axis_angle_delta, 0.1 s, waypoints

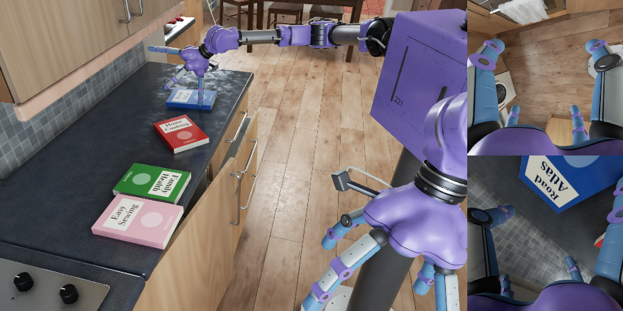R 653 -731 128, 67 -31 -67, 44 90 3, 157, tips 0 -89 179, 146 1 158, 0 88 179, -146 0 157. L 461 412 273, 30 11 -95, 14 -99 -7, 195, tips 0 110 179, 110 0 179, 0 -110 179, -110 0 179. Camera 730 654 740, -19 -78 -59, -97 23 0

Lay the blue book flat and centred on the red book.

right position: -2.0 -0.9 -1.4; rotation: 0.35 0.93 -0.12 8.1; gripper: 15.7; index: 0.1 -0.1 0.0; middle: 0.0 0.0 0.0; ring: 0.0 0.0 0.0
left position: 0.0 0.0 0.0
